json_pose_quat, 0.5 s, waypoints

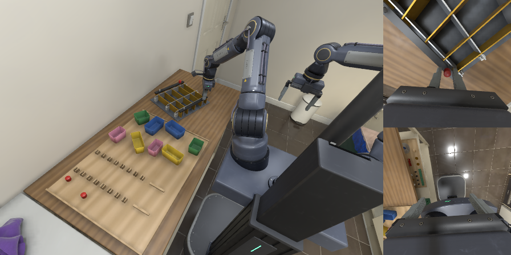R 305 52 283, 0 0 -100, 0 -100 0, 110. L 402 491 70, 0 0 -100, 91 42 0, 27. Base. Camera -503 248 695, 68 21 -70, 43 -89 15
{"right": {"position": [0.305, 0.052, 0.283], "rotation": [0.001, 1.000, 0.000, -0.001], "gripper": 0.110}, "left": {"position": [0.402, 0.491, 0.070], "rotation": [0.000, -0.538, -0.843, 0.002], "gripper": 0.027}, "base": [0.000, 0.000, 0.000]}

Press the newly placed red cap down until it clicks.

{"right": {"position": [0.305, 0.052, 0.284], "rotation": [0.001, 1.000, 0.000, 0.000]}, "left": {"position": [0.402, 0.491, 0.088], "rotation": [0.003, -0.538, -0.843, 0.000], "gripper": 0.000}}
